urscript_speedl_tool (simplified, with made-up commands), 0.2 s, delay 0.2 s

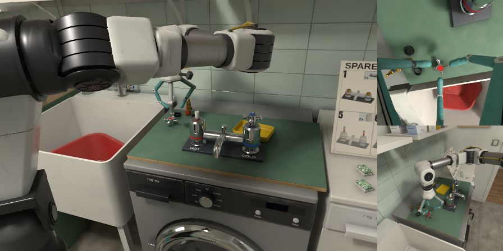R -84 465 948, 0 100 1, -89 0 -46, 46, tips 0 -29 167, 26 15 167, -26 15 167. Base. Camera 1383, -3 48 88, 100 6 0

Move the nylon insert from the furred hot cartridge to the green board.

speedl(in_tool([0.205, -0.008, -0.088, 0.00, 0.00, 0.00]), a=5)
rq_move(187)
set_thumb([0.000, 0.000, 0.000])
set_index([0.000, 0.000, 0.000])
set_middle([0.000, 0.000, 0.000])
set_base([0.000, 0.000, 0.00])
